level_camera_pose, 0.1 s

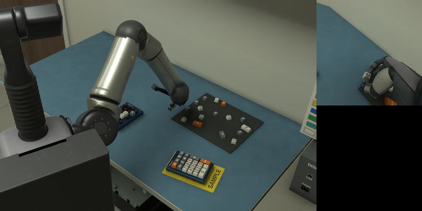R 65 938 1171, -29 94 18, 52 0 86, 5, tips 14 25 91, 16 50 92, 5 36 57, -8 35 51. Base. Camera 1787, 1 62 78, 100 -1 0
R516735543471594518552500586005t500500500i500500500m500500500r500500500 B500500500

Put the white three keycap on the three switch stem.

R508734541468594511531500595000t500503499i500498499
